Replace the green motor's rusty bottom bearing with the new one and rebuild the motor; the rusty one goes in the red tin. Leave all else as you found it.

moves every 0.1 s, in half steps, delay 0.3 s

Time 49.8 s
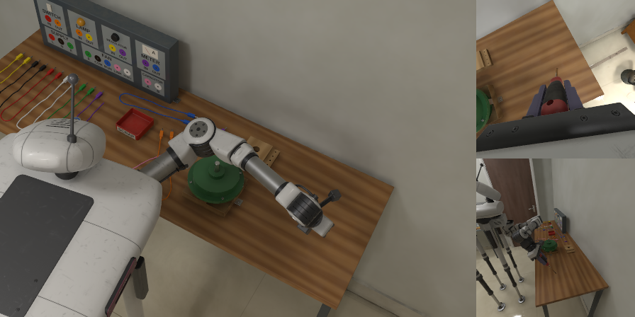C552 R582844466531589534574500433033e497805505

R433472558479526522500
R411482550490538514500
R397492544496546506500e416488568
R387498541500550502500e402488570
R385500541500552502500e397494564
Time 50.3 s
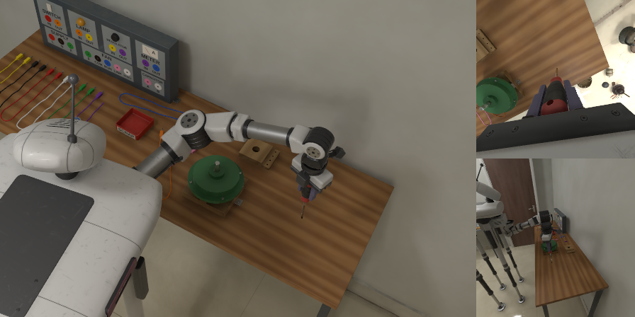C552 R572833483503600502566500425033e491806513

R385500541502552502500e391488554
R385500541502552502500e391496548
R385500541502552500500e395512544
R389504539500552502500e397518538
R409510532500542502500e413520528
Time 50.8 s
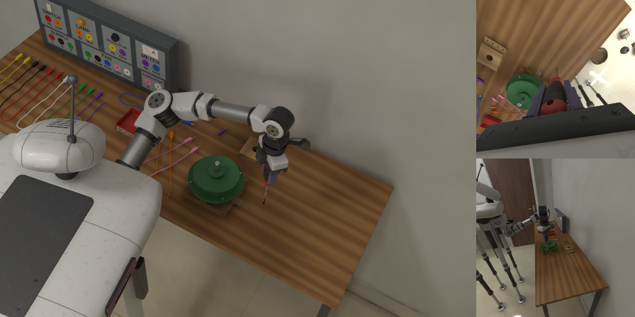C552 R543832494501600500528500404033e466804530

R434516521500530502500e432510516
R466520511500516500500e456498505
R490518504e476488499
R500512500e492488496
Re498494498
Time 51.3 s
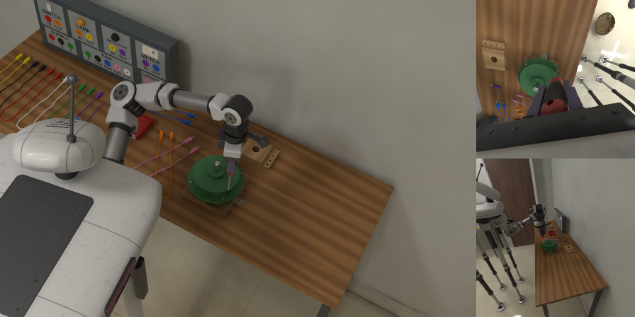C552 R518833503500600500489500401033e442807538

hold
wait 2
R498502500
R496506502
R496508504
R496510504
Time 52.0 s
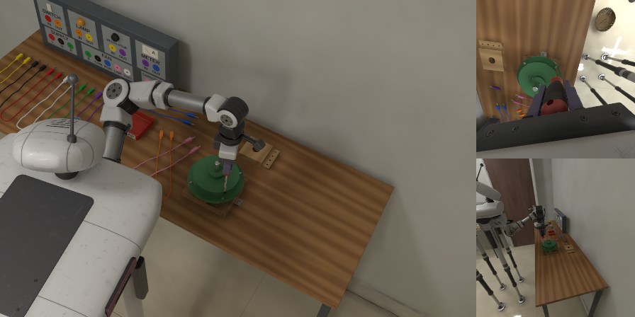C552 R517836503500600500486500401033e438805538

R496510504
R496510504
R496510504
R496510504
R496510502
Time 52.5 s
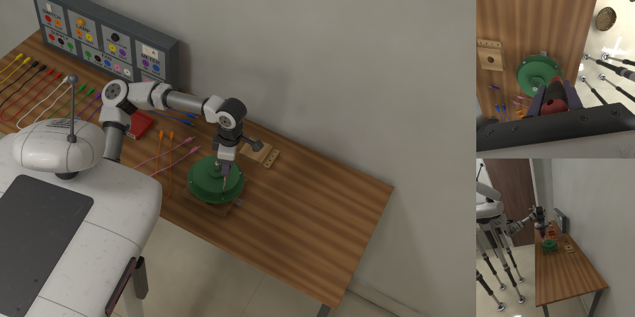C552 R516838504501600500487500401033e437807539

R498508502
R500506500
R502506500
R502506498
R502504500
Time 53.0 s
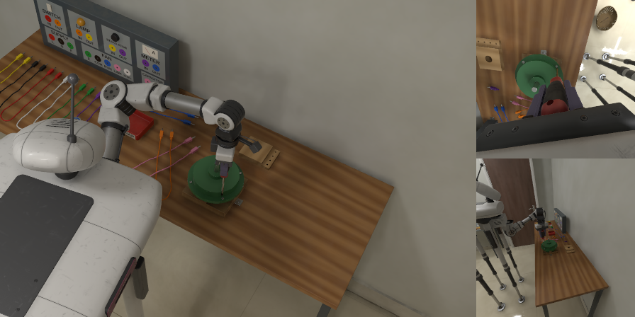C552 R515841505501600500487500401033e436809539

R502504500
R502506500
R502506498
R502504498
R502504498
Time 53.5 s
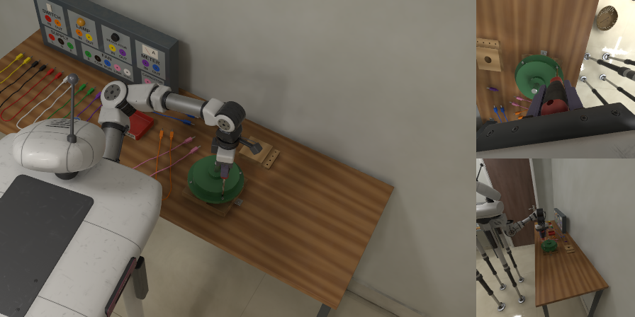C552 R516842505500600500487500401033e436809539

R502506500
R502506500
R502506500
R500500500
hold
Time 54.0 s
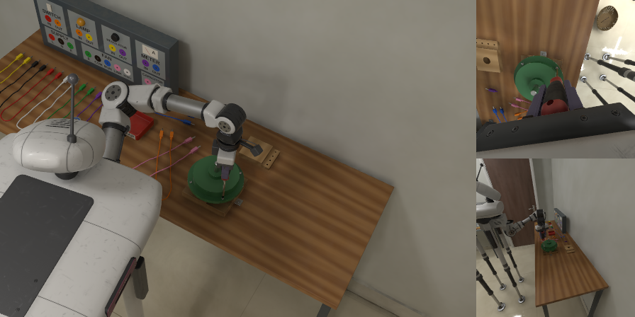C552 R516844504500600500487500401033e437810540

hold
R500500500500500500500
hold
hold
R500502500
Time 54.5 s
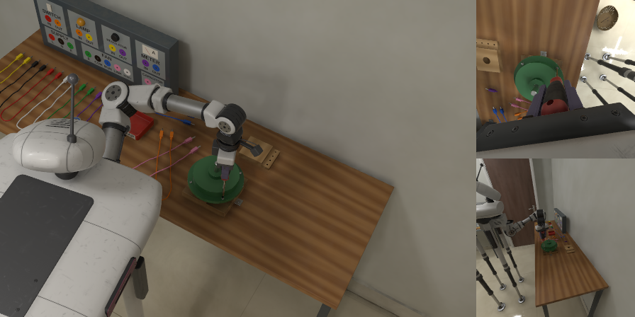C552 R516844505500600500486500401033e437810540

R500506500
R500510500
R500512500500492502500
R498512500500454502500
R496512500500410502500
R494512500500386500500
R496512500498380500500
R496512500498378502500e486470488
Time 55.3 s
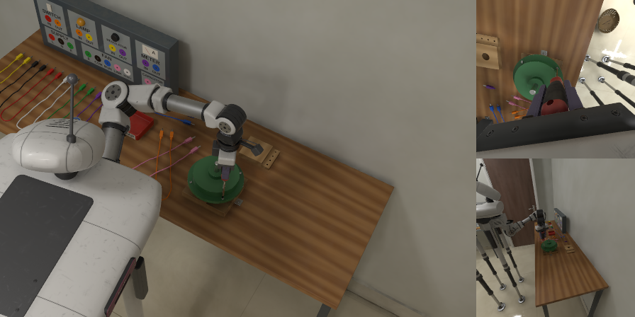C552 R516844504500600500499500400033e436808539

R496512498498378502500e494486494
R496512496498380502500e498500500
R498512496498380502500e500506502
R498512496498380502500e500504502
R500512494498380500500e502510504
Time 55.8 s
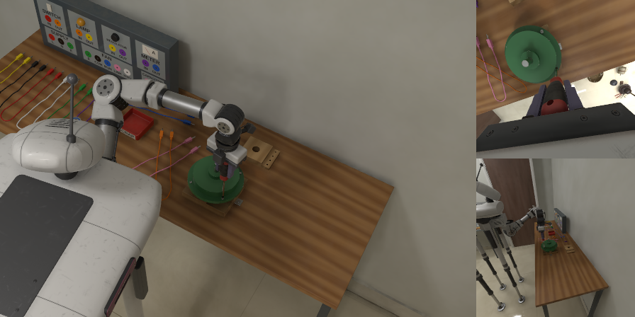C552 R515844504500600500586500449033e432800536

R500512494498380500500e502506502
R502512494498378500500e502502500
R502512496498378500500e504510504
R504510496498380500500e504508504
R504510498498380500500e502504502
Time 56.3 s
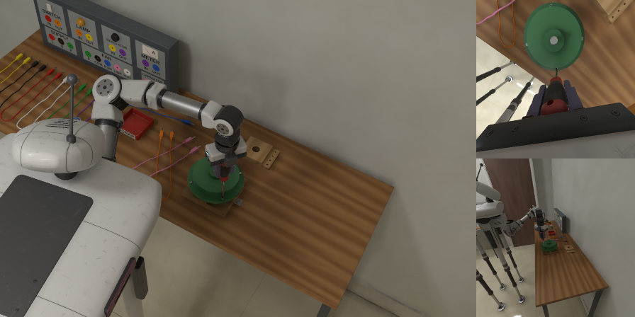C552 R515844503500600501586499551033e432800536

R504510498498380500500e504510504
R504510498498380500500e502504502
R506510500498380500500e504504502
R506510500498378500500e502504502
R506510502498378500500e502504502
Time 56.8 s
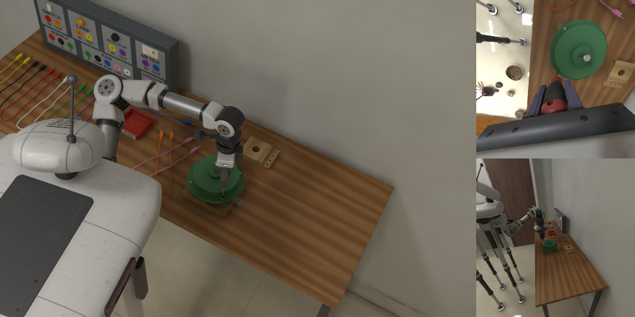C552 R515844502500600501497499600033e433800536

R504510502498380498500e502514506
R504510504500388498500e498502500
R502510502500426498500
R502510502
hold
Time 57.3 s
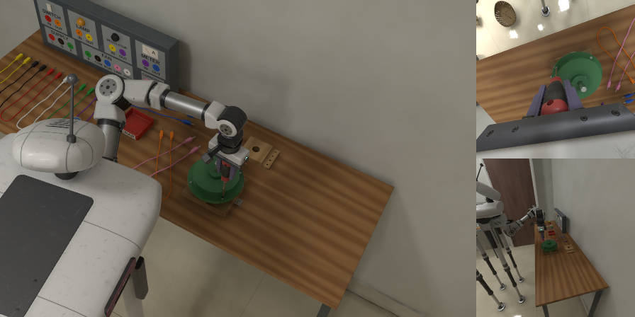C552 R516844503500600500411500545033e434800536

hold
R502500500
R502492500500506500500
R500488500500546498500
R498490496500590500500
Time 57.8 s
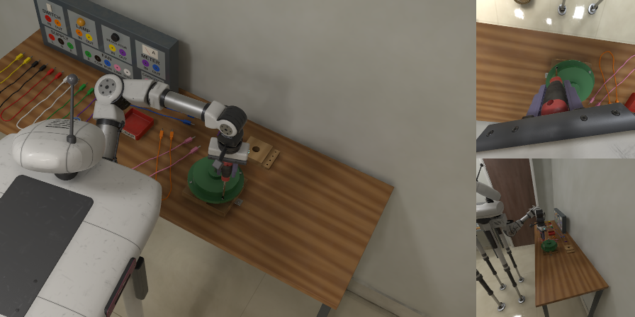C552 R516844503500600501401500514033e434798535

R498496496500614500500
R498496498500620500500
R496496498500620500500e508524510
R496496498500620500500e500502502
R496496500500618500500e498500500
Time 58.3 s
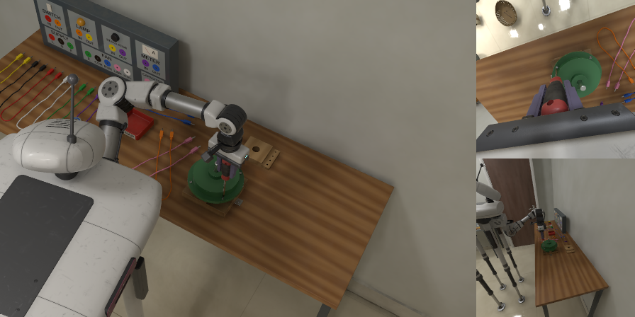C552 R516842503500600500422500562033e436804537

R496496502500618500500e496498498
R496496502500620500500e494494498
R498494502500620500500e496496500
R498496502500620500500e496496500
R498496504500618500500e500504502
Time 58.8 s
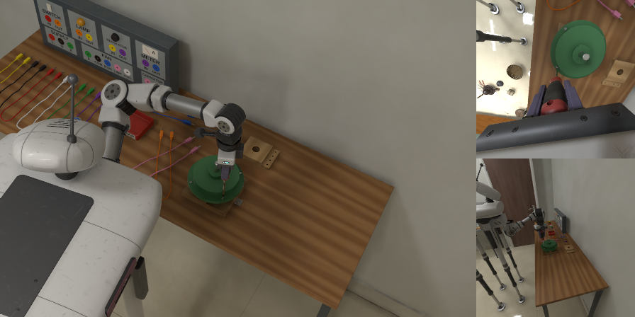C552 R515841502500600500517500599033e436807539

R498496504500618500500e498500500
R502496504500620500500e498490496
R502496506500620500500e500496498
R502496504500620500500e498498500
R502496504500620500500e506506502
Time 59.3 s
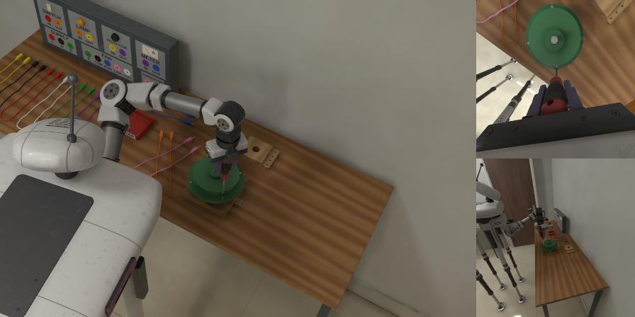C552 R515840503500600499595500533033e436807539

R504496504502620500500e504498500
R506496502500620500500e504498500
R504496500500620500500e504500500
R504496500500620500500e512516504
R504496500500612500500e506502500
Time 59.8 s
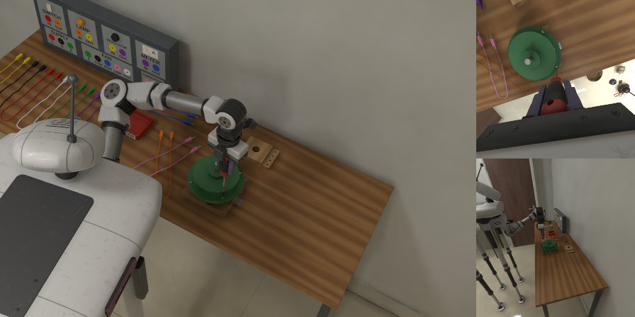C552 R516839504500600500574500432033e437806538

R504498500500572500500
hold
hold
R500500500500500500500
hold
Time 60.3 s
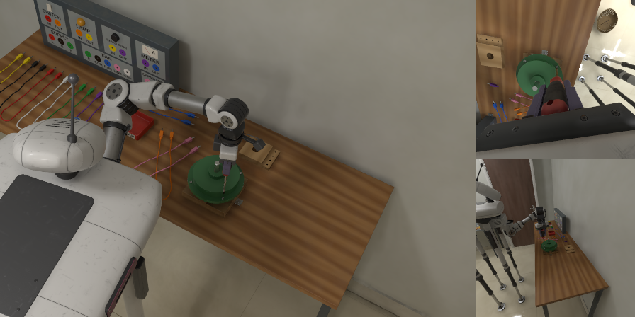C552 R517838505499600500488500401033e438807538

hold
R498510498
R496520498
R496524498
R498524500
R500522500
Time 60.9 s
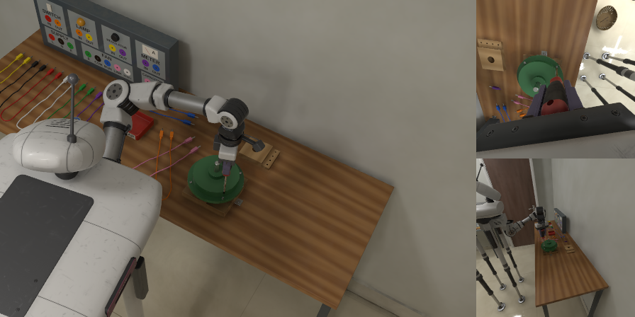C552 R517839504500600500486500401033e438807539

R500520500500496500500
R500512500500472500500
R498512500500442500500
R498512500498408500500e478462488
R498512500498386500500e476450483
